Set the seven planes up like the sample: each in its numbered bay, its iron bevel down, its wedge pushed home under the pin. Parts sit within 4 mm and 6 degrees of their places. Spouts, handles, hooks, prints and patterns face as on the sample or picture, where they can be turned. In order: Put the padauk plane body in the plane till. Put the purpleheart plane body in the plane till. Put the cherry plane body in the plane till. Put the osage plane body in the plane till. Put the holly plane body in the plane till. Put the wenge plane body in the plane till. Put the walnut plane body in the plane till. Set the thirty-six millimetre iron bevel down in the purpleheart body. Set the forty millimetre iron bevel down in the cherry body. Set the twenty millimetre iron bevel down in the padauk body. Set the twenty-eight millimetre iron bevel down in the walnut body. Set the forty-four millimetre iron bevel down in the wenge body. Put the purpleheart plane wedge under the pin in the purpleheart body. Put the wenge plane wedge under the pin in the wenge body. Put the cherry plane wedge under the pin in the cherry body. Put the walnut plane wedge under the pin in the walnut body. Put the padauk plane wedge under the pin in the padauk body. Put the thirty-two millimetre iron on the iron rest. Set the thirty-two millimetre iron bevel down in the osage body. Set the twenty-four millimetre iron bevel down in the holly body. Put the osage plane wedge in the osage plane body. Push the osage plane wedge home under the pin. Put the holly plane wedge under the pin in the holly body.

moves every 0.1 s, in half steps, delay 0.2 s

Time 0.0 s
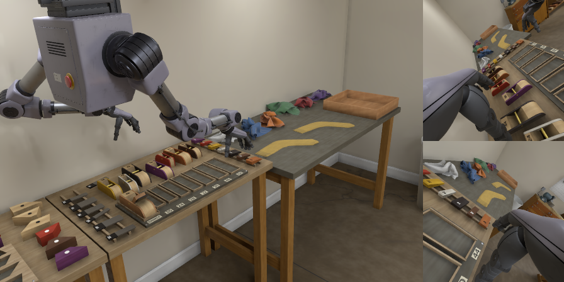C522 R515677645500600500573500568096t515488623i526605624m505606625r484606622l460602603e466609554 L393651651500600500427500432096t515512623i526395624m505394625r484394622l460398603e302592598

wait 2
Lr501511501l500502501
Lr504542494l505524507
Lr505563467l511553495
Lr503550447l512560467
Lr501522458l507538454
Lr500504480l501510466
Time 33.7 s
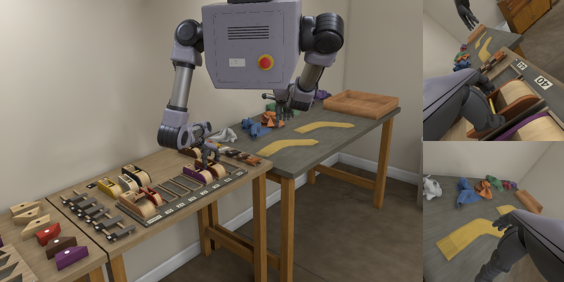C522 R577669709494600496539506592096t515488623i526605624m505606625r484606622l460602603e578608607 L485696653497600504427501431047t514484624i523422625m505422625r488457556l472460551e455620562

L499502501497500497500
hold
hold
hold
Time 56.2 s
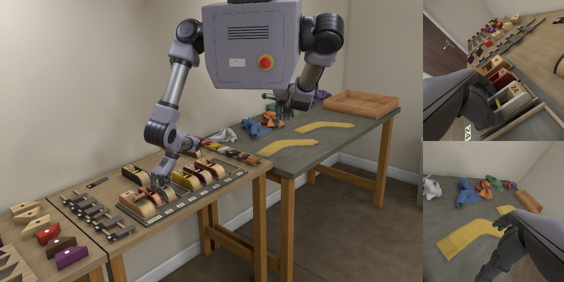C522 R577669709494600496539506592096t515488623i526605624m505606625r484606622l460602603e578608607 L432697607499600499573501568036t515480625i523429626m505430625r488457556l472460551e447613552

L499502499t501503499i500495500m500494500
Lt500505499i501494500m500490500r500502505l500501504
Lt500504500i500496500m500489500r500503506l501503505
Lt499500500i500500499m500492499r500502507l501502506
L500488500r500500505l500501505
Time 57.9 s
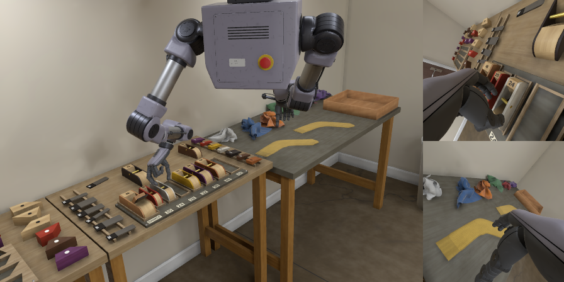C522 R577669709494600496539506592096t515488623i526605624m505606625r484606622l460602603e578608607 L433688608526593474592485537042t515482624i523425625m505424625r489460566l473462559e430605555

L504494499487528477500t500511500i501490500m500490500
L506494497487526477500t500507500
L503492497488526475500
L503492497488526475500
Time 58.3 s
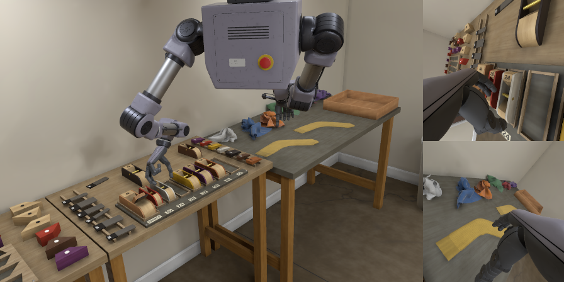C522 R577669709494600496539506592096t515488623i526605624m505606625r484606622l460602603e578608607 L434687606534584459594471520066t515494624i524413625m505413625r489460566l473462559e425603558

L504492496488526475500
L504494496488526475500
L503494494488526475500
L503492494490524474500
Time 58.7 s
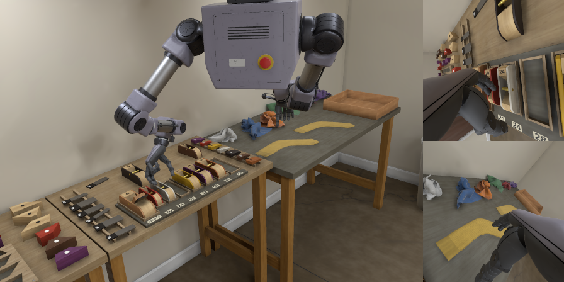C522 R577669709494600496539506592096t515488623i526605624m505606625r484606622l460602603e578608607 L435685605539574446590457507070t515495624i524411625m505411625r489460566l473462559e422600561

L502492496491524473500
L502492496491526473500
L503494494491524473500
L502494496491524473500
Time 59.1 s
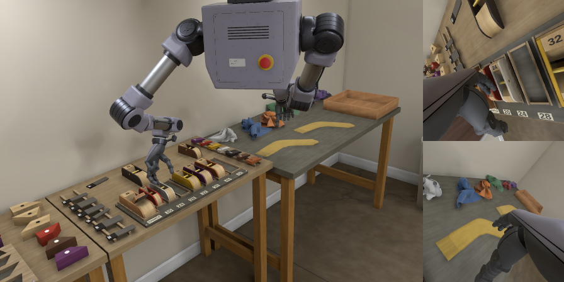C522 R577669709494600496539506592096t515488623i526605624m505606625r484606622l460602603e578608607 L436682603540560431578438492070t515496624i524411625m505411625r489460566l473462559e416597565

L499494496493524474500
L502494496494522473500
L500494497494522470500
L497494497496522469500
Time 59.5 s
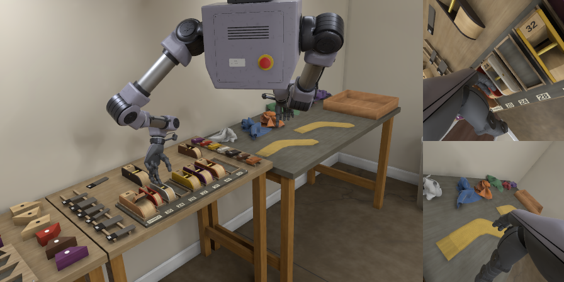C522 R577669709494600496539506592096t515488623i526605624m505606625r484606622l460602603e578608607 L436681602538548421564425484070t515496624i524411625m505411625r489460566l473462559e414595567

L497494497497522470500
L499494499499522469500
L499496501499520469500
L496496501500520467500
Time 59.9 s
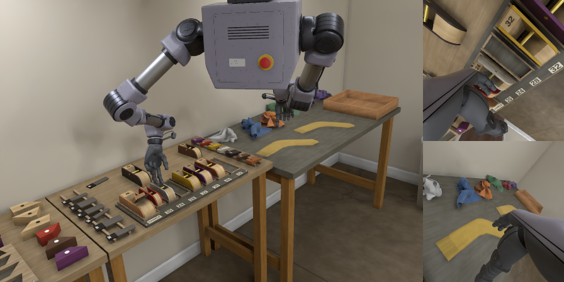C522 R577669709494600496539506592096t515488623i526605624m505606625r484606622l460602603e578608607 L436679601533537413541412478070t515496624i524411625m505411625r489460566l473462559e411592571

L496496501503520468500
L496498504506518468500
L495498507506518468500
L493500510508518468500
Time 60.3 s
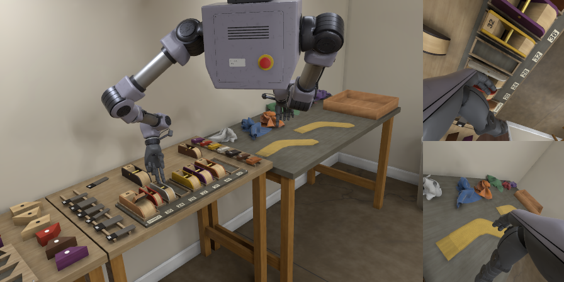C522 R577669709494600496539506592096t515488623i526605624m505606625r484606622l460602603e578608607 L435678601527530409515405474070t515496624i524411625m505411625r489460566l473462559e409590574

L493502510511516468500
L491502511511514468500
L491502514514514468500
L491504517518512470500
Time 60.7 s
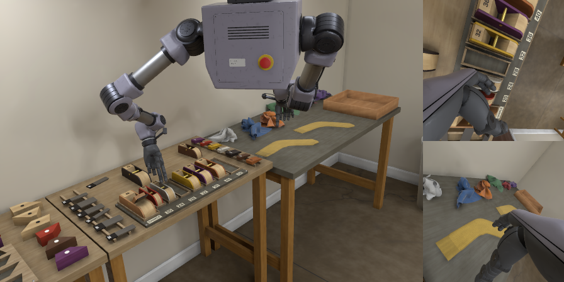C522 R577669709494600496539506592096t515488623i526605624m505606625r484606622l460602603e578608607 L434678603522529407487406468070t515496624i524411625m505411625r489460566l473462559e407588578

L488506519520512471500
L488508522522512474500
L488508525525510474500
L485508528527510476500
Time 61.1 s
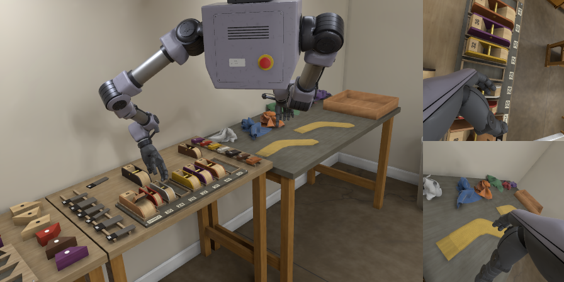C522 R577669709494600496539506592096t515488623i526605624m505606625r484606622l460602603e578608607 L431679607520537409460419458070t515496624i524411625m505411625r489460566l473462559e405586582

L483510529529510479500
L482510533533508480500
L479510536533508483500
L477512537535508487500
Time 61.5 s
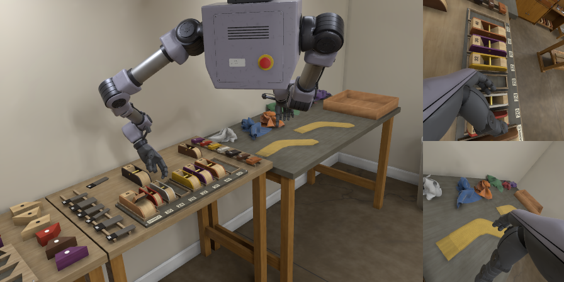C522 R577669709494600496539506592096t515488623i526605624m505606625r484606622l460602603e578608607 L428681613521550416445435448070t515496624i524411625m505411625r489460566l473462559e404585584

L476512539536506489500
L471510540536506492500
L470510541537506496500
L468510543538506497500
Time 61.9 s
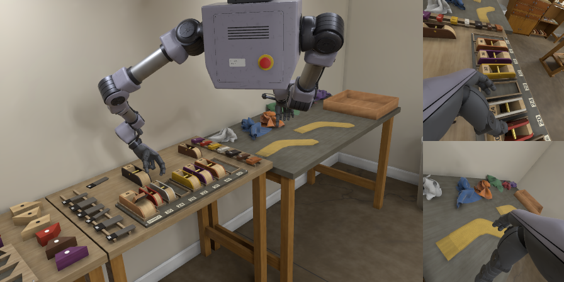C522 R577669709494600496539506592096t515488623i526605624m505606625r484606622l460602603e578608607 L423684621523568430435457437070t515496624i524411625m505411625r489460566l473462559e403583587

L466508542538506500500
L463506545537506504500
L460506545536506507500
L458506543536508510500
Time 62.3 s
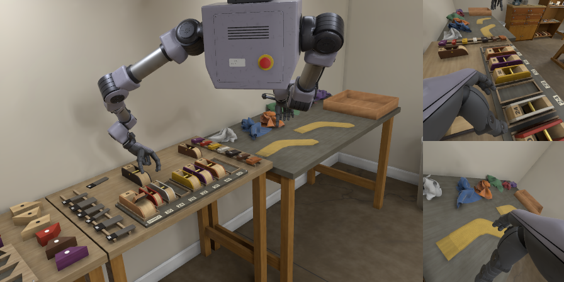C522 R577669709494600496539506592096t515488623i526605624m505606625r484606622l460602603e578608607 L416687632522584451431478431070t515496624i524411625m505411625r489460566l473462559e403581590

L456504543535506511500
L454500545535506514500
L453498543533506516500
L457498536528506515500
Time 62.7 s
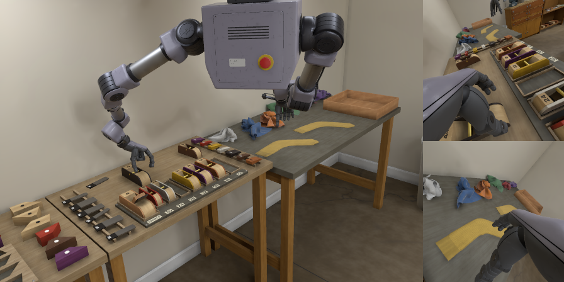C522 R577669709494600496539506592096t515488623i526605624m505606625r484606622l460602603e578608607 L407689643514596475429492430070t515496624i524411625m505411625r489460566l473462559e402580592

L468498527522504512500
L477498519514502509500
L485498511508502506500
L493500507
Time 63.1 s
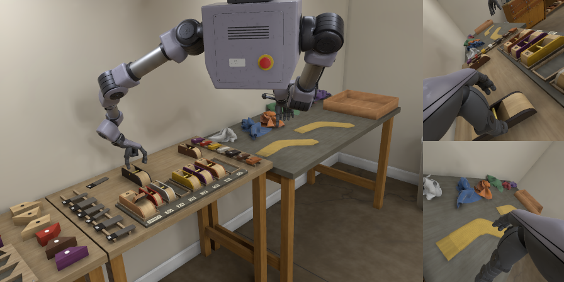C522 R577669709494600496539506592096t515488623i526605624m505606625r484606622l460602603e578608607 L397688652503600496426499432070t515496624i524411625m505411625r489460566l473462559e402579594

L497500500501500501500
L500500500
hold
hold
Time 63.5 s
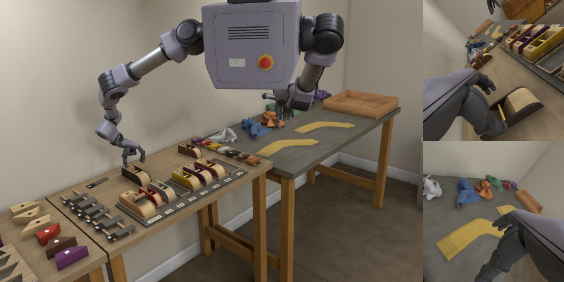C522 R577669709494600496539506592096t515488623i526605624m505606625r484606622l460602603e578608607 L395688653500600500426500433070t515496624i524411625m505411625r489460566l473462559e402579594

L500520500
L501538501
L506544500
L500538500501500501500t500497500i500503500m500502500
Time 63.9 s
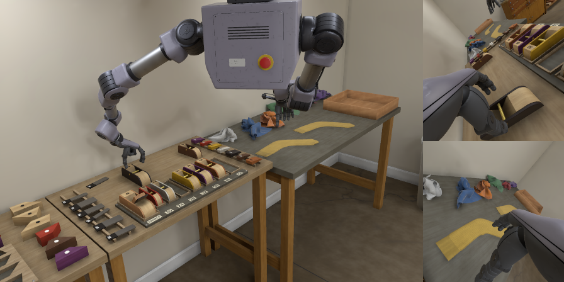C522 R577669709494600496539506592096t515488623i526605624m505606625r484606622l460602603e578608607 L395689654500600500426500433070t515496624i524411625m505411625r489460566l473462559e403581594

L497532500t500494500i499506500m500505500
L500526500t500494500i499506500
L503516500t500495500i499506500m500505500
Lt500495500i499505500m500505500
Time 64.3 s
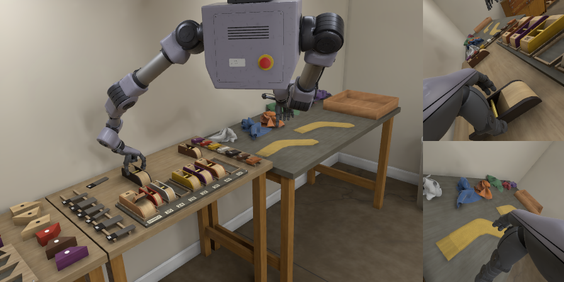C522 R577669709494600496539506592096t515488623i526605624m505606625r484606622l460602603e578608607 L395698654500600500426500433065t515493624i524414625m505413625r489460566l473462559e409591597

Lt500501500i500505500m500505500
Lt500501500i500500501m500505500
Lt501490499i500504500m500504499
Lt502466494i499515498m500513497r500499498l500500498
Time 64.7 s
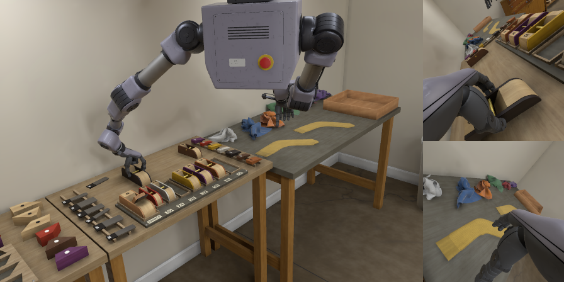C522 R577669709494600496539506592096t515488623i526605624m505606625r484606622l460602603e578608607 L396700654500600500426500433056t515490624i524419625m505419625r489460566l473462559e411593598

Lt505449483i498525494m500522492r500500497
Lt506446479i498528493m500526491r500500497l500500497
Lt506445478i497531492m500529490r500500497
L499498501t506446477r500500497l500500498
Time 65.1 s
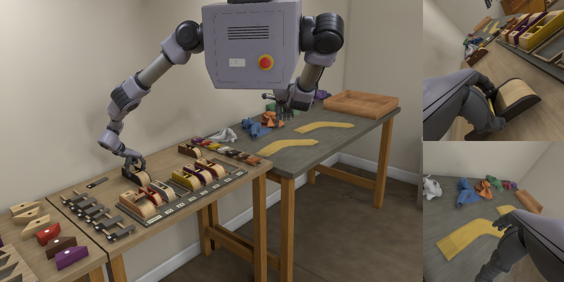C522 R577669709494600496539506592096t515488623i526605624m505606625r484606622l460602603e578608607 L395700653500600500426500433052t514487624i523420625m505420625r489460564l473462557e411593598

Lr500500497l500500498
Lt508445477r500500497l500500498
hold
Lr500499497l500499498
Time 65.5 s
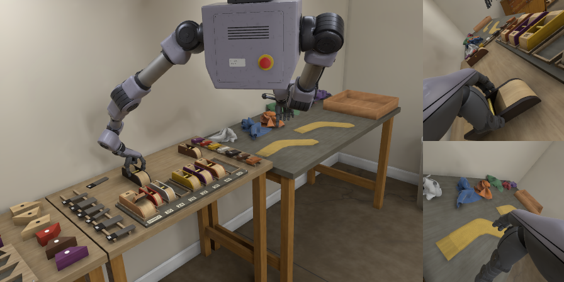C522 R577669709494600496539506592096t515488623i526605624m505606625r484606622l460602603e578608607 L395700653500600500426500433051t513486624i523421625m505420625r489460560l473462555e411593598

L500488500
L500468500499502499500
L499446501496510496500r500499499l500499499
L497426503492520491500
